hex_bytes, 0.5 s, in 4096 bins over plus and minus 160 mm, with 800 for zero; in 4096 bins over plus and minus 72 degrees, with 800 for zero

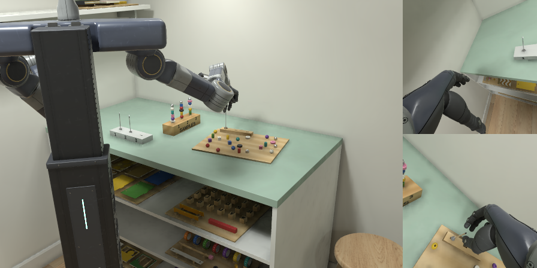R 103 557 1780, 0 100 2, 45 -2 89, 16, tips 15 32 124, 24 62 125, 6 63 125, -10 40 66, -22 39 59. L -641 464 1595, 0 100 0, 17 0 -99, 96, tips 15 12 123, 21 -106 124, 4 -106 125, -13 -107 122, -28 -104 102. Base. Camera 683, -1 36 93, 100 2 0

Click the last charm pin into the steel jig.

7FD7E3BB78057F57F4D4B800800800800800800800800800800800800800800800800800800800800800000800800800800800800800800800800800800800800800800800800
